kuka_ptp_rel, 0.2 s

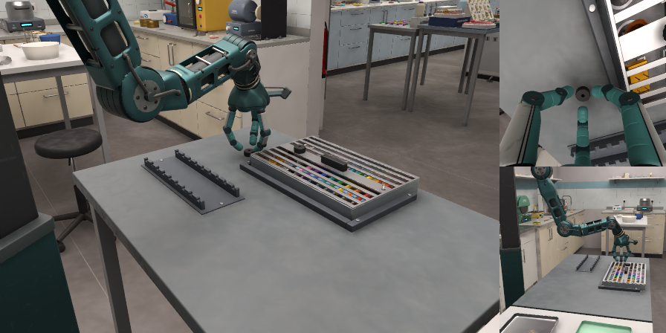R joints 17 14 90 16 -67 155, 515 -102 30, 1 0 -100, -99 -12 -1, 34, tips 0 -25 152, 22 13 153, -22 13 152. Torso joints 819. Base. Camera -346 -496 402, 83 38 -42, 41 -91 -2

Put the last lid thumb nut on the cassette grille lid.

PTP_REL {A1 0.01, A2 -0.03, A3 -1.53, A4 0.21, A5 1.49, A6 -0.50}
GRIP(33.9)
